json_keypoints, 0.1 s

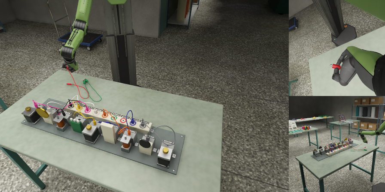R 407 -413 125, -28 -74 -61, -40 67 -63, 2, tips 18 34 106, 18 58 108, 7 45 62, -10 43 56. Base. Camera 1552 -45 796, -74 12 -66, 17 99 -1
{"arm": {"points": [440.3, -323.9, 198.1, 411.4, -420.3, 131.9, 402.5, -405.7, 118.1], "thumb": [18.5, 34.2, 105.6], "index": [18.5, 57.5, 108.1], "middle": [6.6, 44.7, 62.5], "ring": [-10.4, 43.3, 55.6]}, "base": [0.0, 0.0, 0.000]}

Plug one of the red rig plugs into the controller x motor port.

{"arm": {"points": [441.2, -323.9, 197.7, 411.9, -419.5, 130.7, 403.8, -406.2, 118.2], "thumb": [18.2, 40.2, 102.5], "index": [20.3, 49.0, 103.8], "middle": [6.6, 44.7, 62.9], "ring": [-10.4, 43.4, 55.6]}, "base": [-0.2, 0.0, 0.000]}
